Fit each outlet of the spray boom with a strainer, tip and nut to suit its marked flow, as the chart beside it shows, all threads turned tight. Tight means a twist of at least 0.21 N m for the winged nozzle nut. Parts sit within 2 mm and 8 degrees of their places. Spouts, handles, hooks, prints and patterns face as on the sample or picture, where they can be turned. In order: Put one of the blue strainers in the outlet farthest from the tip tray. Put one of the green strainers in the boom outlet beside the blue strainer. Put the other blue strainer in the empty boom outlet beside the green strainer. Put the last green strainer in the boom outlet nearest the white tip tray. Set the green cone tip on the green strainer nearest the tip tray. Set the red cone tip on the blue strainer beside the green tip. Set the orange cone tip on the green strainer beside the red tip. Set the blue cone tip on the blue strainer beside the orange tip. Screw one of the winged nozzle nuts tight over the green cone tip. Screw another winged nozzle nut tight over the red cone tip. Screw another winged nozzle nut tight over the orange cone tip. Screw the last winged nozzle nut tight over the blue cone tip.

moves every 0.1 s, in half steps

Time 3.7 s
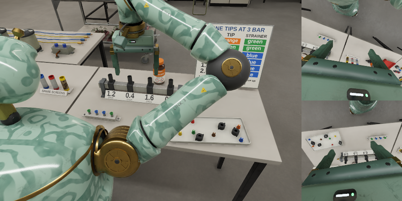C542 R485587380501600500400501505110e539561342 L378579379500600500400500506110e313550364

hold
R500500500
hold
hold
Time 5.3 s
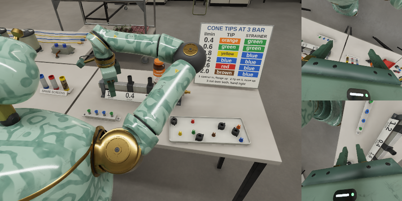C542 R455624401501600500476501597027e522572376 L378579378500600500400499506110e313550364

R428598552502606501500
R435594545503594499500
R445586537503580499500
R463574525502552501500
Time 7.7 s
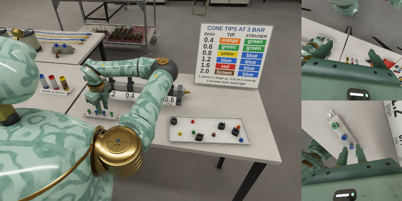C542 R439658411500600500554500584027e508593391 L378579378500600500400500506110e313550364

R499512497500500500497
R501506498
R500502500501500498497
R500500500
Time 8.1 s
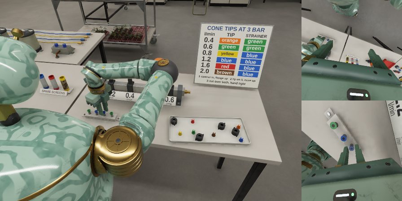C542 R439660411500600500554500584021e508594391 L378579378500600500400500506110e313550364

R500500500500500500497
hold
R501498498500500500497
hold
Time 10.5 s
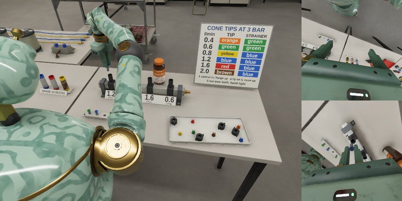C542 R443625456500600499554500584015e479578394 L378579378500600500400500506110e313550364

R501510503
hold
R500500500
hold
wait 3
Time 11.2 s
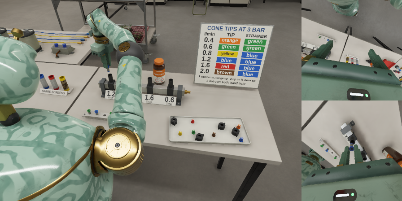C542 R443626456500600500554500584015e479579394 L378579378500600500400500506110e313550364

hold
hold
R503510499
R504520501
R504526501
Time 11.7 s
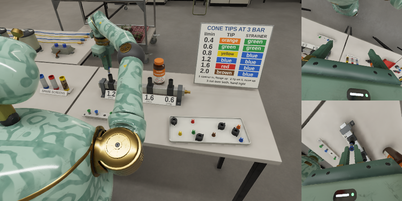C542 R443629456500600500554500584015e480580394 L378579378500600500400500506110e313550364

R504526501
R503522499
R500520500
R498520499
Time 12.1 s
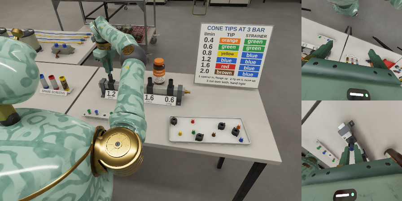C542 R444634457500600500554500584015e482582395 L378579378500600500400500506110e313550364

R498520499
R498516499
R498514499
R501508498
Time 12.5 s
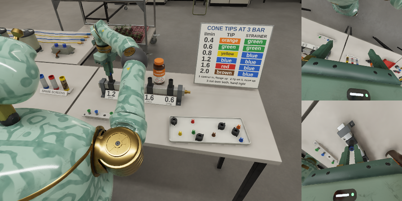C542 R443638457500600500554500584015e482584396 L378579378500600500400500506110e313550364

R501502498
hold
hold
R500498500500500500512
hold
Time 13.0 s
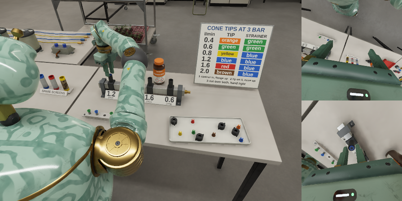C542 R444638457500600500554500584027e482585396 L378579378500600500400500506110e313550364

hold
hold
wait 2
R499492497
R499482497
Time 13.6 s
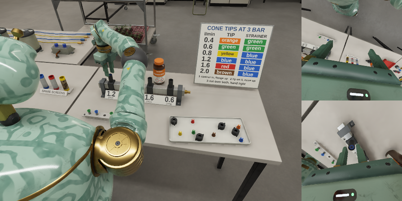C542 R444637457500600500554500584027e482584396 L378579378500600500400500506110e313550364

R500474493
R503472482
R506484453
R508502421
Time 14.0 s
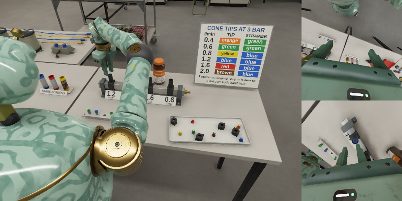C542 R444633450500600501554499584027e487581394 L378579378500600500400500506110e313550364

R513518397
R513528383
R512536380
R512538384
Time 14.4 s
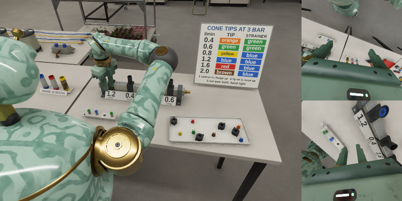C542 R447639426500600502554499584027e507581389 L378579378500600500400500506110e313550364

R511542396496500499500
R510544412
R506548439
R502546465
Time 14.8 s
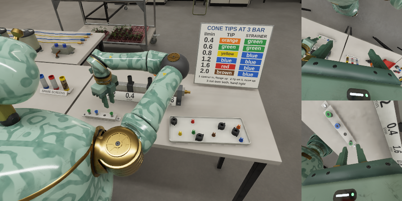C542 R448649410500600500554500584027e515586386 L378579378500600500400500506110e313550364

R500536486
R501524496
R501512498
hold
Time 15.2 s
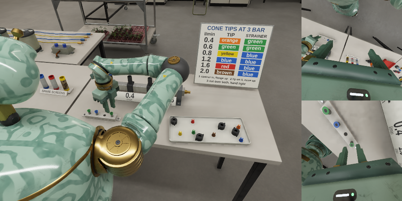C542 R448653409500600500554500584027e516589386 L378579378500600500400500506110e313550364

hold
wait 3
R500506500
R500514500
R500522500
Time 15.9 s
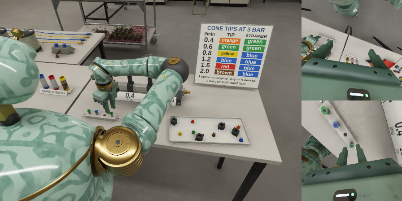C542 R448655409500600500554500584027e516590387 L378579378500600500400500506110e313550364

R500526500
R501522498
R501512498501500498497
R498506499
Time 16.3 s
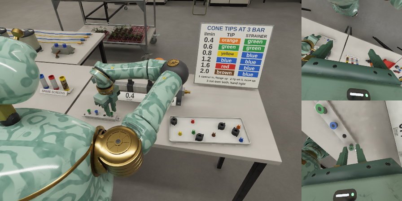C542 R448659409501600500554500584024e516592387 L378579378500600500400500506110e313550364

R498504499500500500497
R500502500500500500497
R501500498500500500497
R501498498500500500497
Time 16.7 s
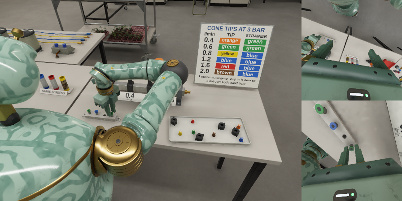C542 R448660409501600500554500584018e515593387 L378579378500600500400500506110e313550364

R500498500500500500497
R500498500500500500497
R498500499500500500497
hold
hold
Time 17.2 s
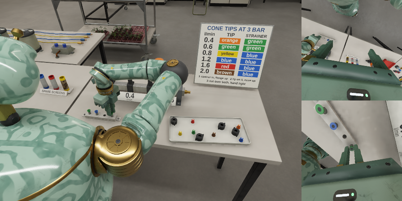C542 R448660409501600500554500584015e515593387 L378579378500600500400500506110e313550364

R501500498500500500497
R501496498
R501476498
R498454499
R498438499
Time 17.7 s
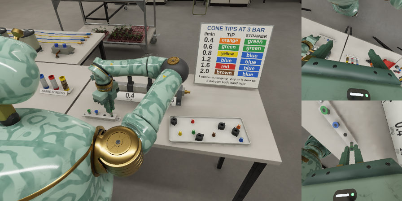C542 R448654409501600500554500584015e516590387 L378579378500600500400500506110e313550364

R502432504
R513422524
R523416548
R535426573
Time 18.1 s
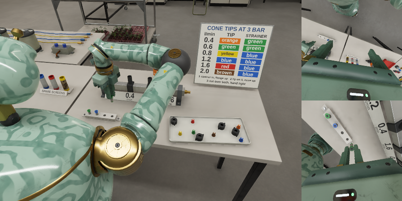C542 R452637416501600500554500584015e516581384 L378579378500600500400500506110e313550364

R544442591502500501500
R549454602
R550462603
R545470597
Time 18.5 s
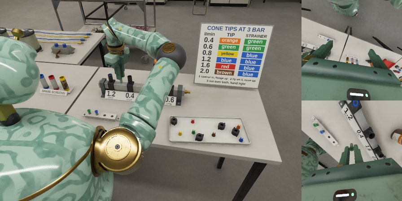C542 R462628438500600499554501584015e512576384 L378579378500600500400500506110e313550364

R540476583
R533484569
R525492551503500499500
R516504530
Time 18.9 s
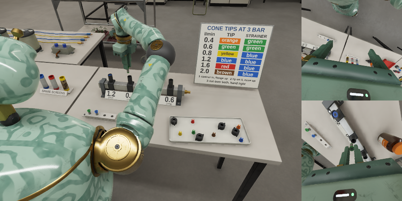C542 R468625451500600500554500584015e504575388 L378579378500600500400500506110e313550364

R505512513
R502510504
R500504500
hold
hold
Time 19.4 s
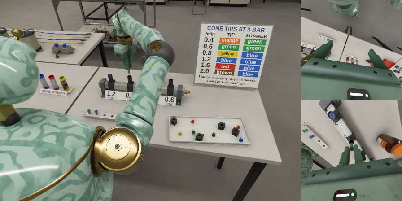C542 R469627452500600500554500584015e503576389 L378579378500600500400500506110e313550364

hold
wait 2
R501510498
R501520498
R501526498
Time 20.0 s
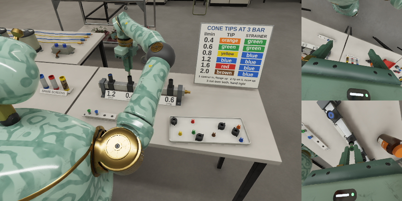C542 R469630452500600500554500584015e504578389 L378579378500600500400500506110e313550364

R501524498
R501522498
R498520499
R498520499
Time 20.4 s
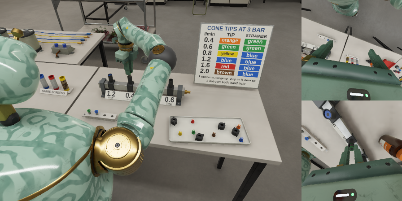C542 R469634452500600500554500584015e505580389 L378579378500600500400500506110e313550364

R498520499
R499518497
R499514497
hold
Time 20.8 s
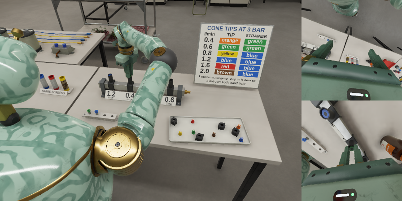C542 R469638451500600500554500584015e506582390 L378579378500600500400500506110e313550364

R500502500
hold
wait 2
R499498497500500500512
hold
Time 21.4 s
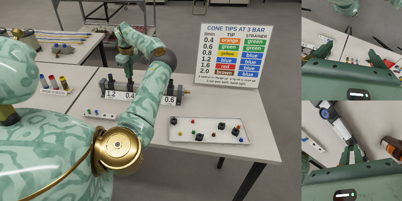C542 R469638451500600500554500584020e506583390 L378579378500600500400500506110e313550364

hold
hold
hold
hold
R500492500
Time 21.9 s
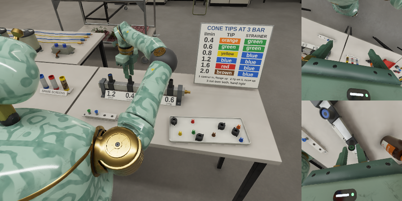C542 R469638451500600500554500584027e506582390 L378579378500600500400500506110e313550364

R498482499
R495474494
R484472484
R462484459
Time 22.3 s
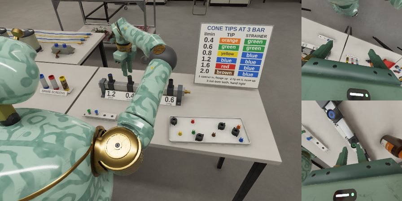C542 R466633449500600500554500584027e506580389 L378579378500600500400500506110e313550364

R438502435498500499500
R420516418
R410524409
R408532408
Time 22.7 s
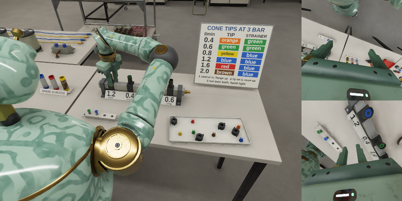C542 R449637432501600500554499584027e507580388 L378579378500600500400500506110e313550364

R410536409
R419540417
R428544428
R449548448e473534518
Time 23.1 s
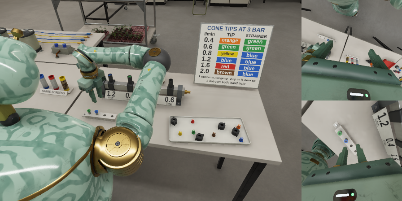C542 R434645417501600501554499584027e501584392 L378579378500600500400500506110e313550364

R470548470e483538515
R487538486
R496526495
R498512499
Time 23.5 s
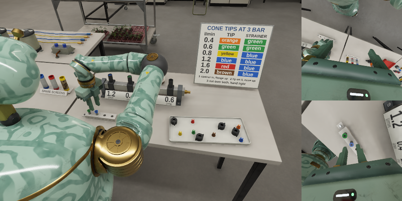C542 R430653413500600500554500584027e499590394 L378579378500600500400500506110e313550364

R498504499500500500500
hold
hold
R501498498
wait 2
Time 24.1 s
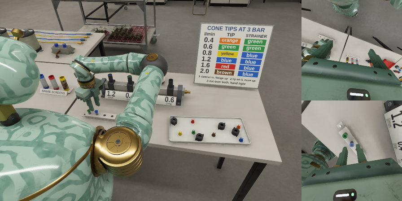C542 R430653413500600500554500584027e499590394 L378579378500600500400500506110e313550364

hold
R500506500
R501514498
R501522498
R501526498
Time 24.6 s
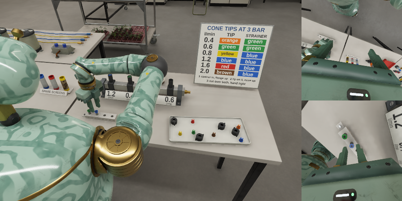C542 R430656413500600500554500584027e499591394 L378579378500600500400500506110e313550364

R501522498
R500512500500500500497
R500506500
R500504500500500500497
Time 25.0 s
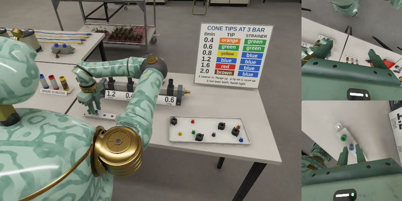C542 R430660413500600500554500584024e499593394 L378579378500600500400500506110e313550364

hold
R501498498500500500497
hold
R501498498500500500497
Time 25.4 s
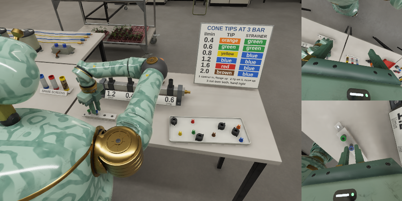C542 R430660413500600500554500584018e499594394 L378579378500600500400500506110e313550364

hold
R498500499500500500497
hold
hold
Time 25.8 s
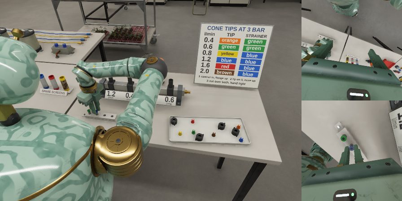C542 R430660413500600500554500584015e499594395 L378579378500600500400500506110e313550364

hold
R501476498
R501452498
R500438500
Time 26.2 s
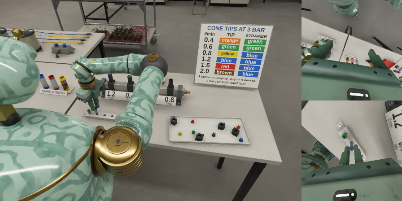C542 R430653413500600500554500584015e499591394 L378579378500600500400500506110e313550364

R504436501
R524426511
R549422527
R575434539
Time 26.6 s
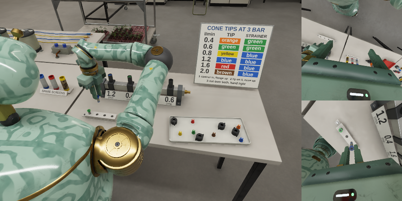C542 R437638417500600500554500584015e503582391 L378579378500600500400500506110e313550364

R592450546
R602462553
R603468554
R605474553
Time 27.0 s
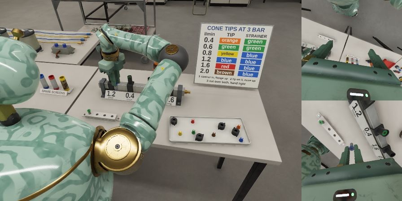C542 R459630428500600499554500584015e514577384 L378579378500600500400500506110e313550364

R603476554
R605478556
R602480553503500499500
R592482546
